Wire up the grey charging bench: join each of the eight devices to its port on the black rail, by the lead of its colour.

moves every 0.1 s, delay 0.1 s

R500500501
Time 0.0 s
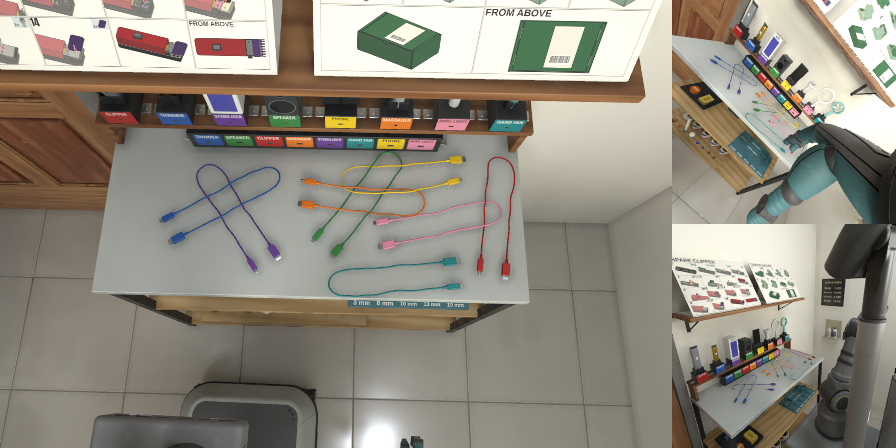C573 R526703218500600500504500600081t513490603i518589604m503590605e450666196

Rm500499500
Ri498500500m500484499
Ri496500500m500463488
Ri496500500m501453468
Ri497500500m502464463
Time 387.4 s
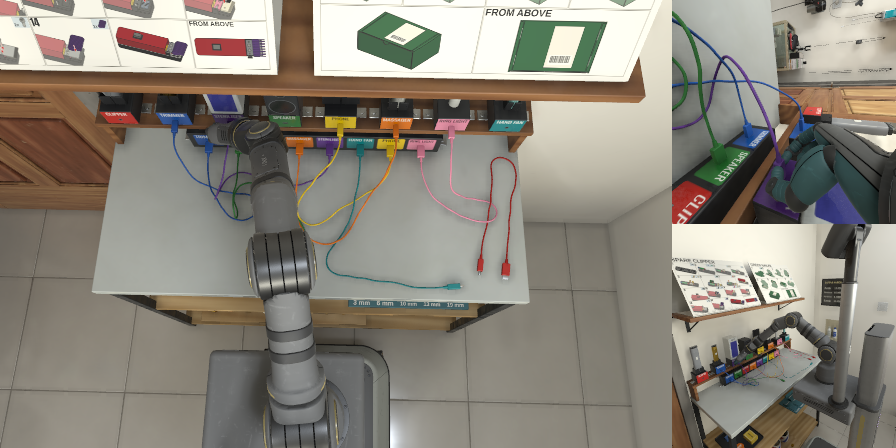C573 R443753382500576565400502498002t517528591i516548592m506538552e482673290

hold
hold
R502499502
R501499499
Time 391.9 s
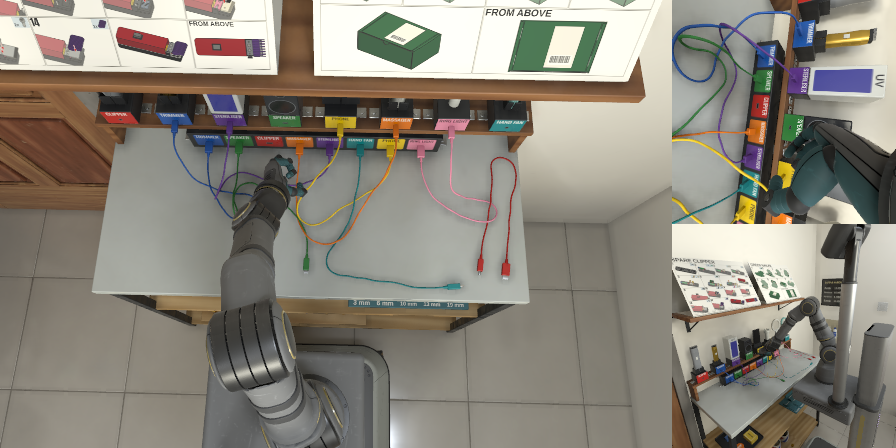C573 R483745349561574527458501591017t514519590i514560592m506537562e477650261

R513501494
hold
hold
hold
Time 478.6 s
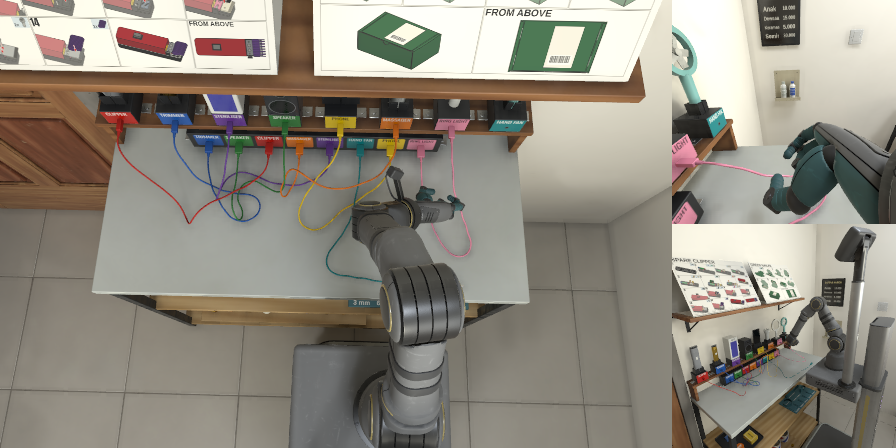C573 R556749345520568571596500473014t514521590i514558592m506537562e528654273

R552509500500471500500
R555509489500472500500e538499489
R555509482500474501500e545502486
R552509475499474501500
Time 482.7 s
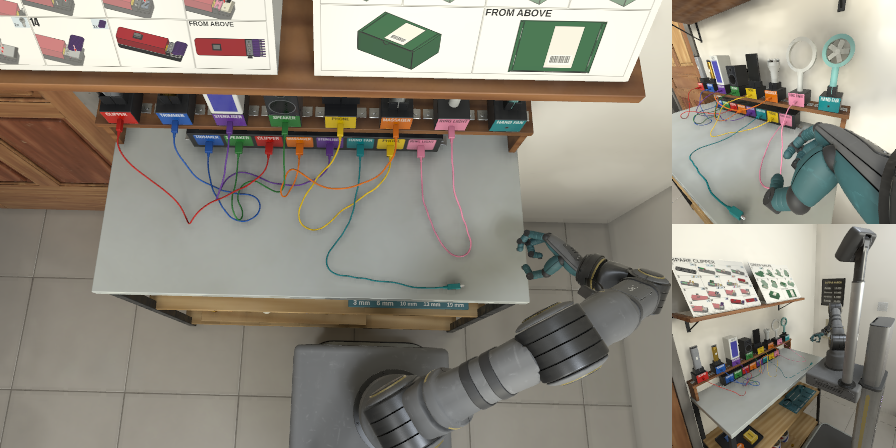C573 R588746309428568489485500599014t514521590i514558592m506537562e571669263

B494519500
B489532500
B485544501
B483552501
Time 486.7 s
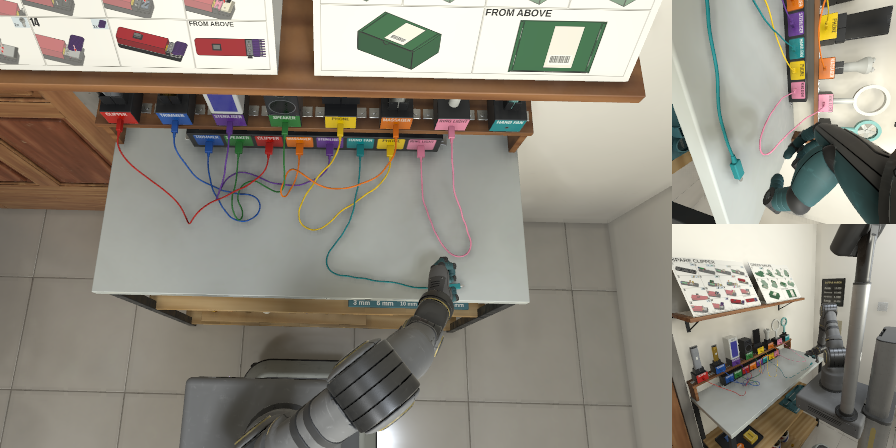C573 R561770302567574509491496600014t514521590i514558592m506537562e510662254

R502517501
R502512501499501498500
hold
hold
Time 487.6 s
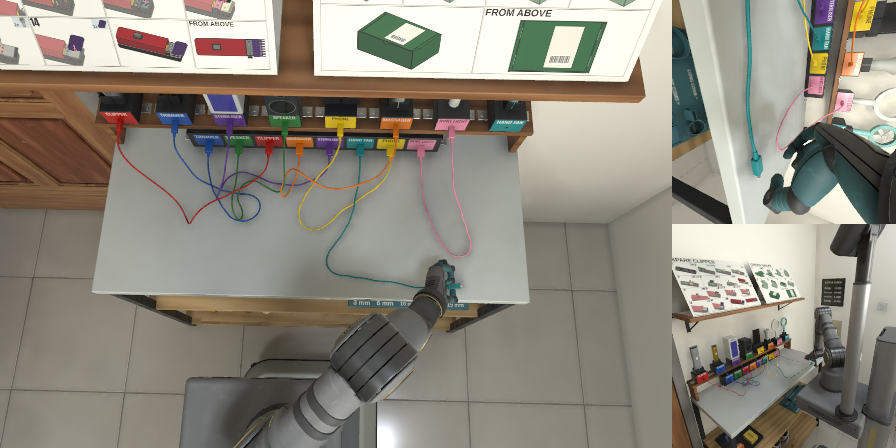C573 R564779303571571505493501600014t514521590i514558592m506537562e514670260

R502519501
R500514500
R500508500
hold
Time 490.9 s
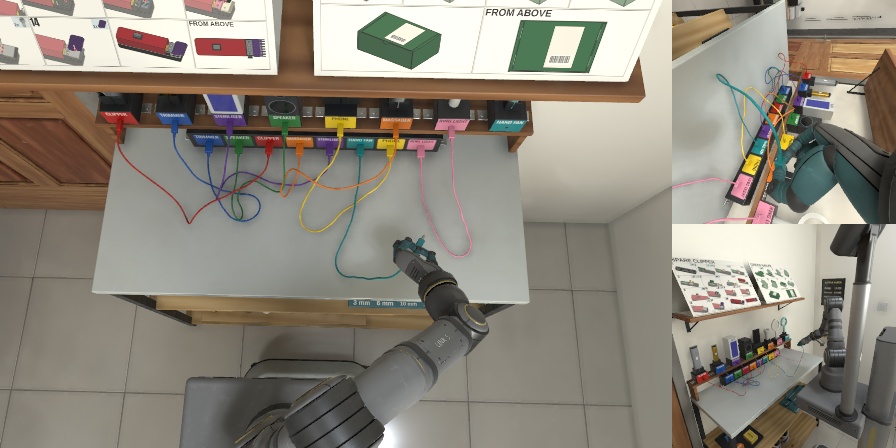C573 R535735314526567569407497537002t515528590i515548592m506537554e499651241

R463493515497478498500
R465494514497480498500
R471495512497485499500
R478496509498489499500
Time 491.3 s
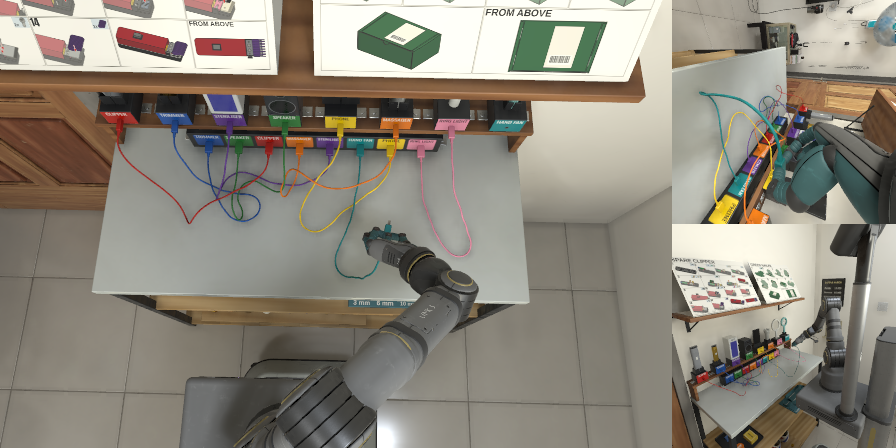C573 R520733320507570571400500510002t515528590i515548592m506537553e497651243

R487498505
hold
R499500501500499500500
hold
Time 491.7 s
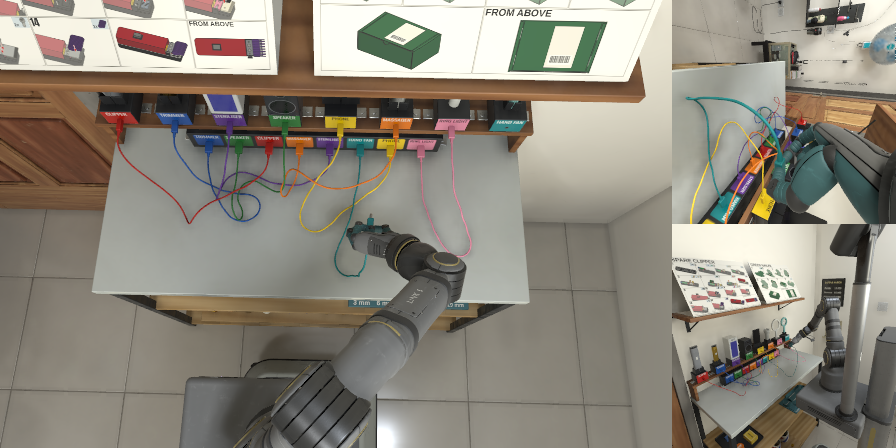C573 R515732321503571571400501503002t515528590i515548592m506537553e497651244

hold
B501497500
R501499500 B503489500
B506478500
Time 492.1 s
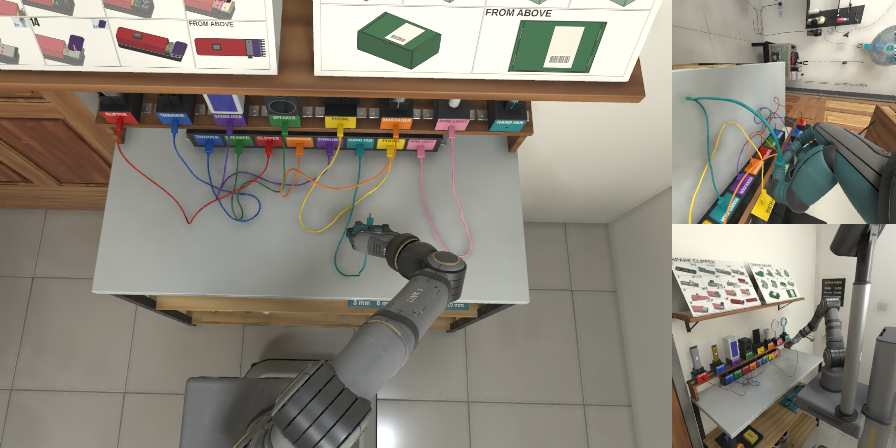C573 R516732322502570571400501502002t515528590i515548592m506537553e499651244

B509467500
R503501501 B512457500
B514449500
B516443500
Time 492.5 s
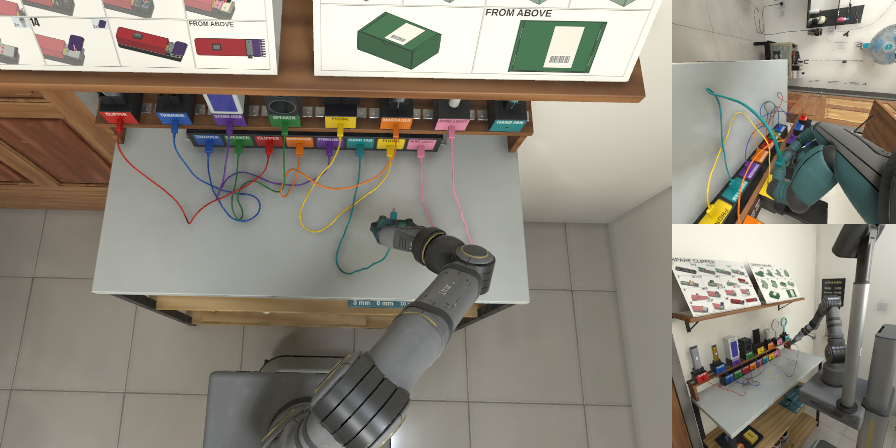C573 R532732325502570571400501502002t515528590i515548592m506537553e516651249

B517439500
Rt501516491i503487492m500501500 B518437500
B518438500
B517440500
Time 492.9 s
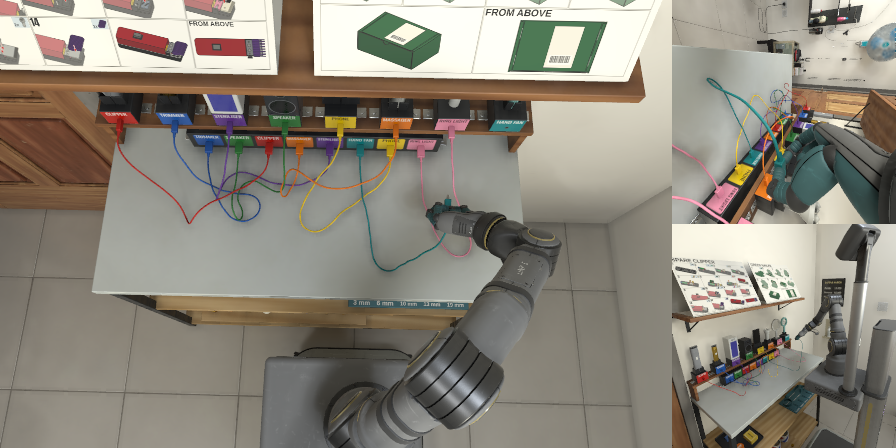C573 R559732332502570571400501502002t515528590i515548592m506538553e543651256

B515445500
B513451500
B511460500
B509470500
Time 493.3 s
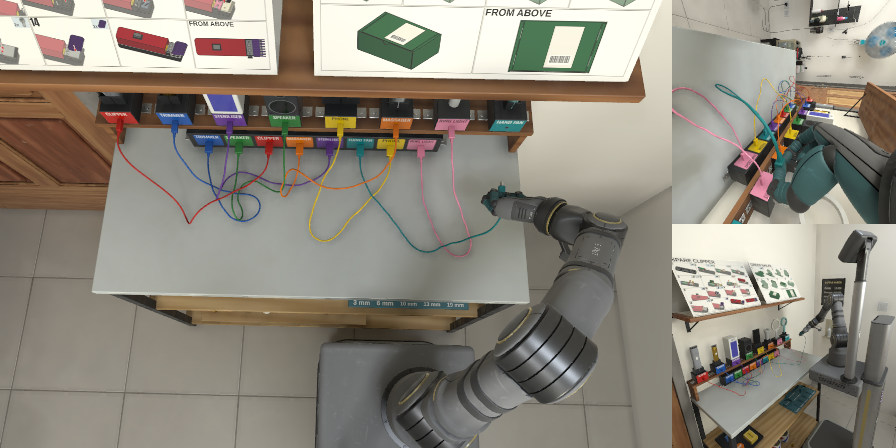C573 R582732338502571571400501502002t514528590i515548592m506538553e565651261

B505481500
hold
hold
hold
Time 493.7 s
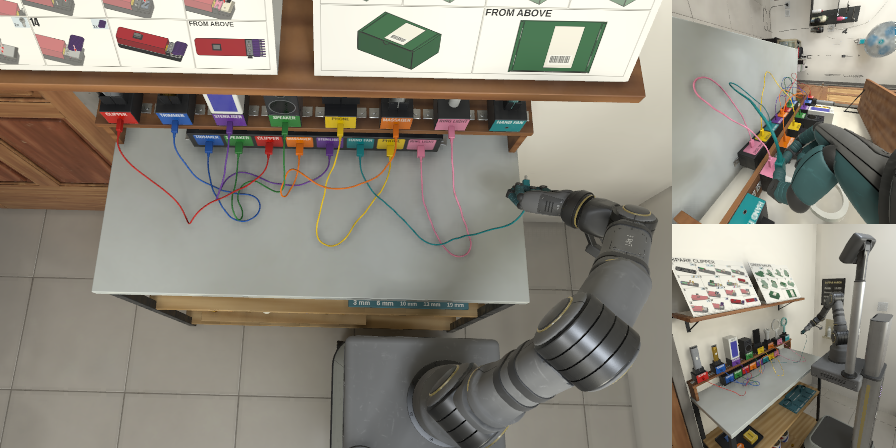C573 R589732340502571571400501502002t514528590i515548592m506538553e570651262

hold
hold
hold
hold
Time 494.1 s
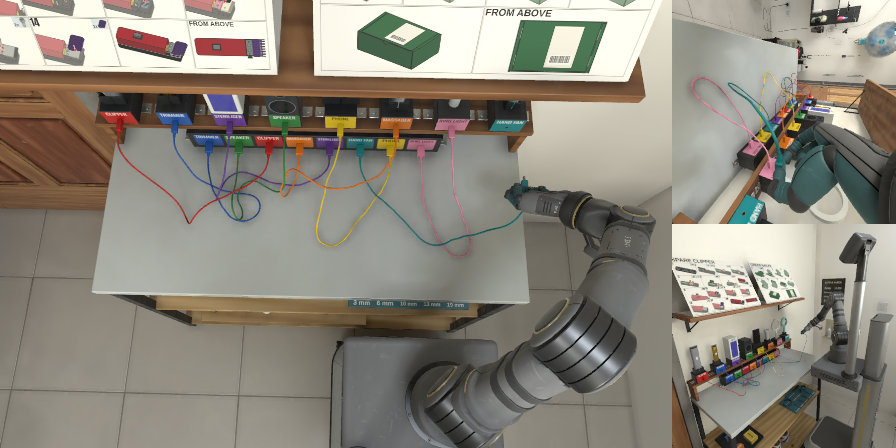C573 R588732340502571571400501502002t514528590i515548592m506538553e570651262

hold
R501503516
R502508532
R503522545
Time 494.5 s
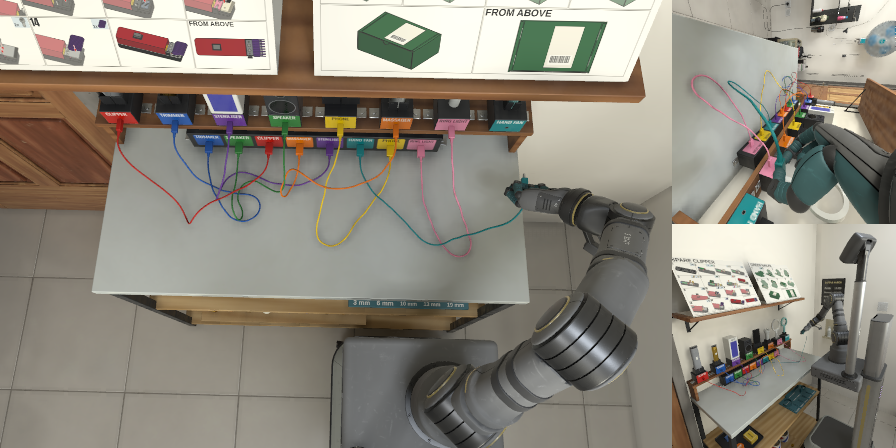C573 R589733345502571571400501502002t514528590i515548592m506538553e572653265

R503535548
R503541548500500501500
R503538545
R502531537
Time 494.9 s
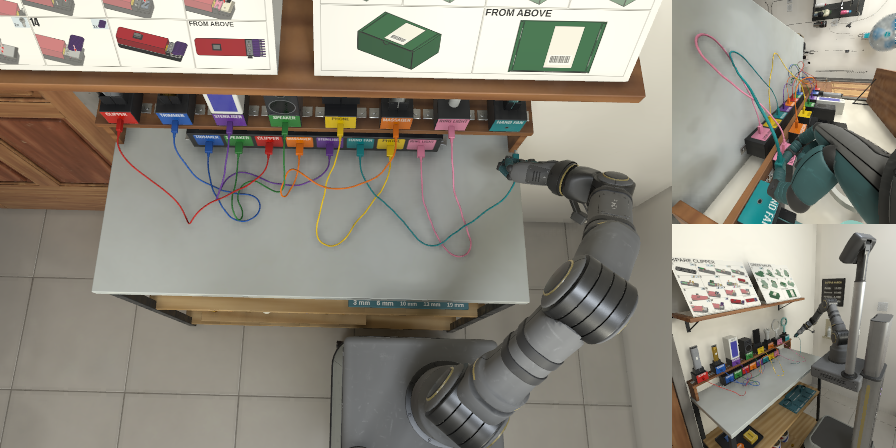C573 R590747363501571570400500501002t514528590i515548592m506538553e580665280

R501522528
R500512516
hold
hold
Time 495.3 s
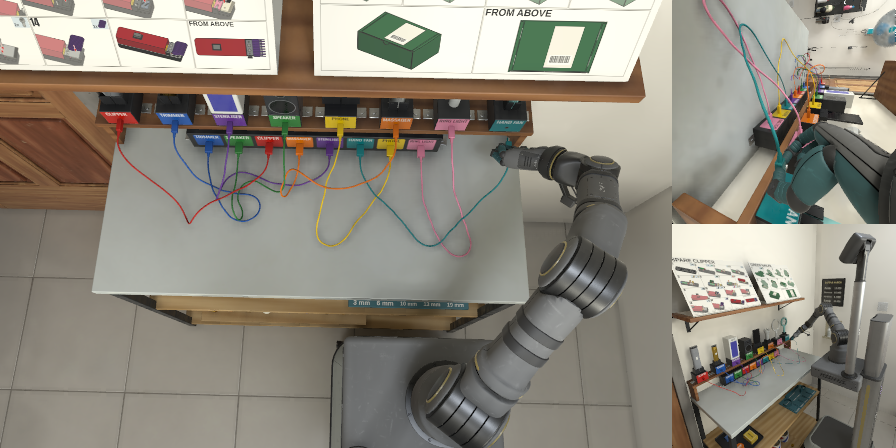C573 R590753370501571571400500502002t514528590i515548592m506538553e582672285

R500500500
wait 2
R501499507498499501500
R501499513496497502500
R501500514496497501500
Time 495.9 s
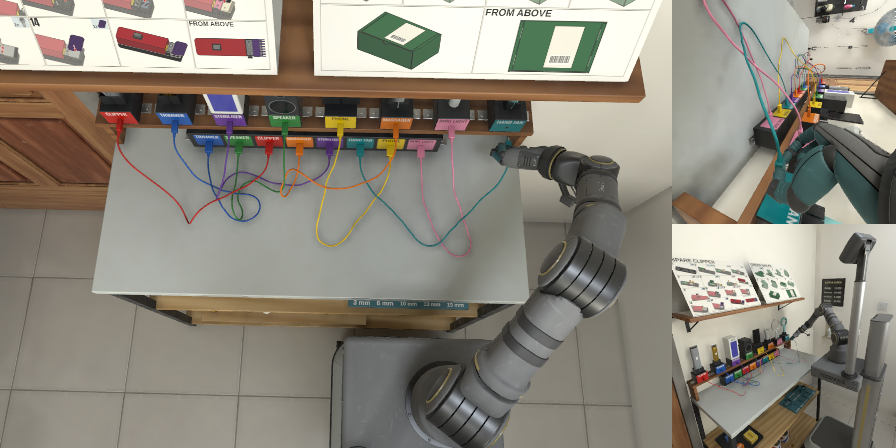C573 R590753372500572570400499501002t514528590i515548592m506538553e582674287

R501500510
R501500506
hold
hold
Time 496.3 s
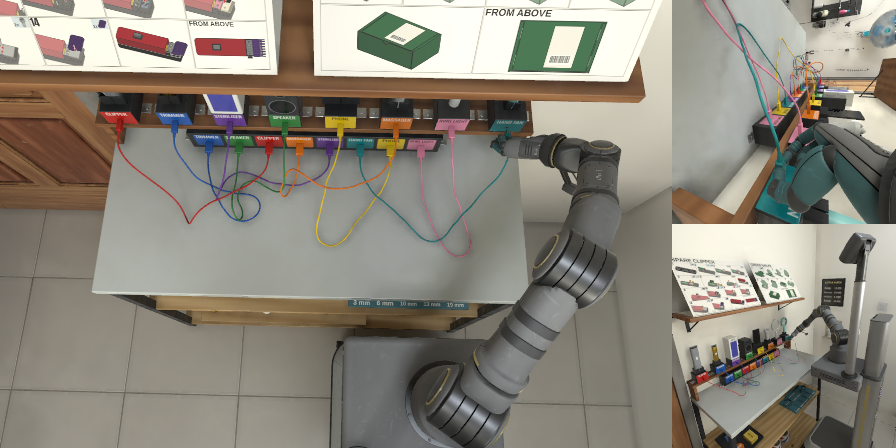C573 R590753375498574568400499499002t514528590i515548592m506538553e582677289

R500499500
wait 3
R500500500500500501500
R500499501
hold
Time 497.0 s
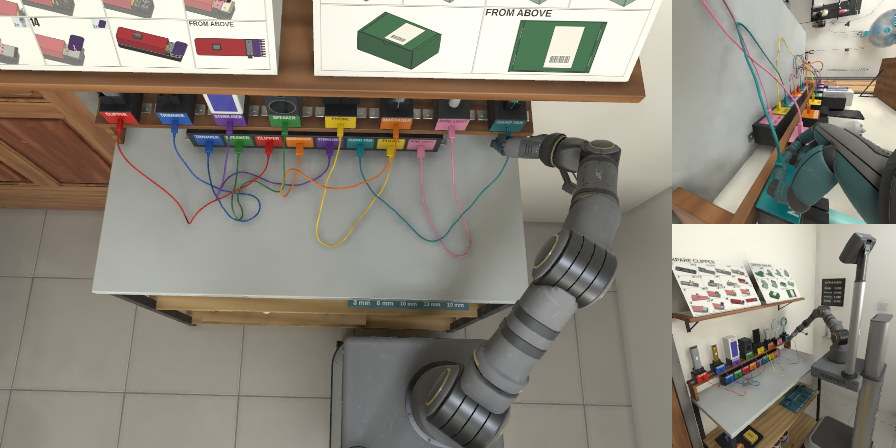C573 R590753375498574568400498499002t514528590i515548592m506538553e582677289

R500499502
R500500502
R500500503
R500500503
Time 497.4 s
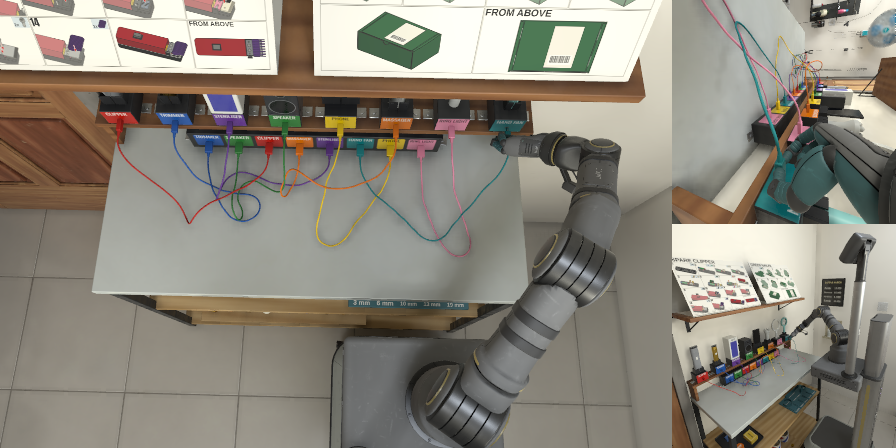C573 R590753376498574568400498499002t514528590i515549592m506538553e582678290

R500500504
hold
hold
hold
hold
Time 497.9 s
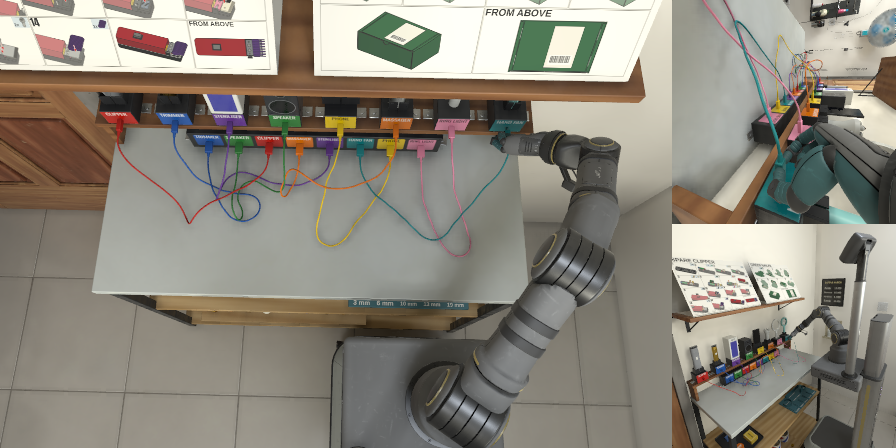C573 R590753377498574568400498499002t514528590i515549592m506538553e582678290

hold
Rt503521485i504481487
R500499502t504523483i505480485
Rt504524482i505478484
R500500502500499499500
R501501503499495494500
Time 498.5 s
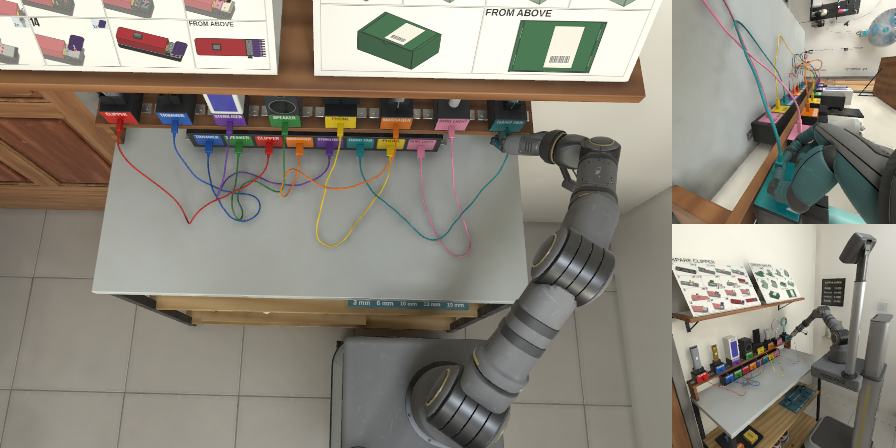C573 R590753377498574568400498499002t515529590i515549592m506538553e582678290

R502501504499492488500t503524482i505478483
R501501504499493490500
R500500504500498497500
R499500504501508512500
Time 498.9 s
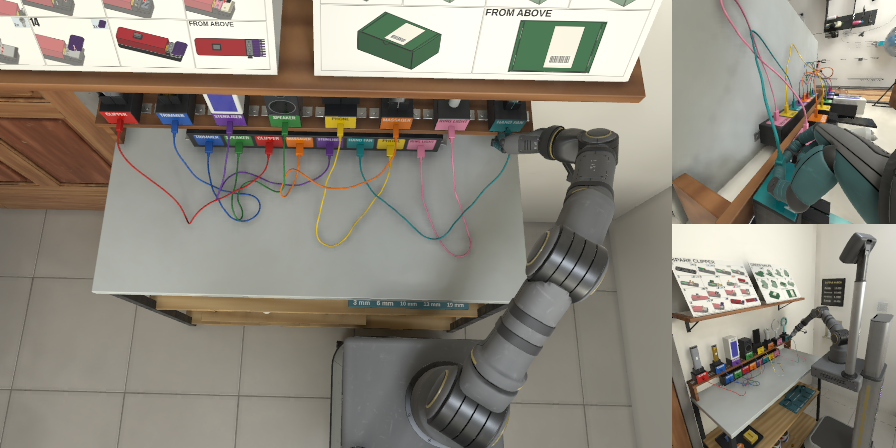C573 R591753377501574567401509491002t516529590i515549593m506538553e580679291

R498500504501516523500
R498500503501514520500
R500500503500505508500
R501500503500493490500
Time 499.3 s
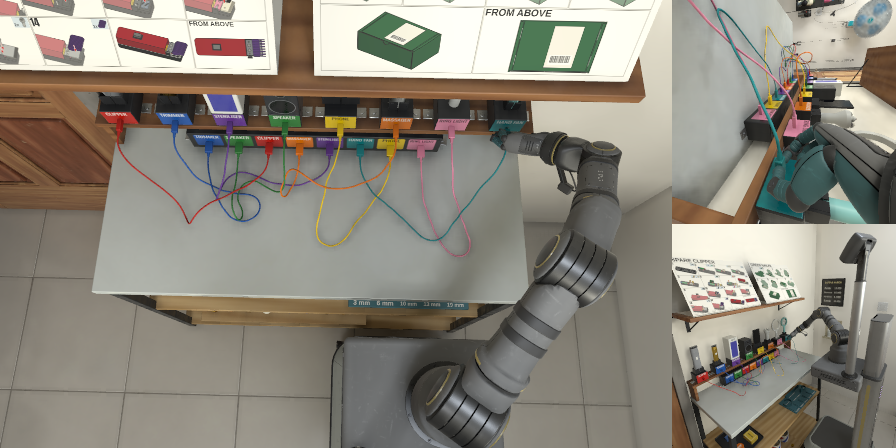C573 R590753378495573568401488506002t516529590i515549593m506538553e583680290

R502500504499485477500
R502500504499486480500
R501500504500494492500
R499501504501507510500e510505497
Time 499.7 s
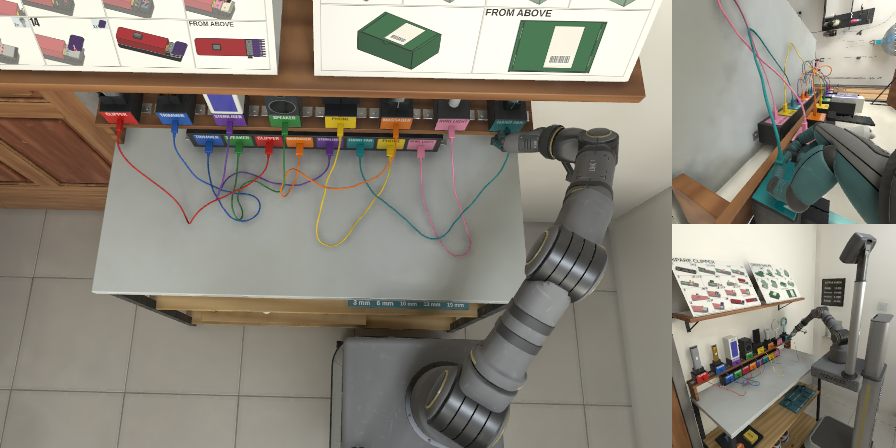C573 R591753378500574567401508491002t516529590i515549593m506538553e580679292

R498501504501516523500
R499500504500514520500
R500500504500505509500
R501500505500493490500
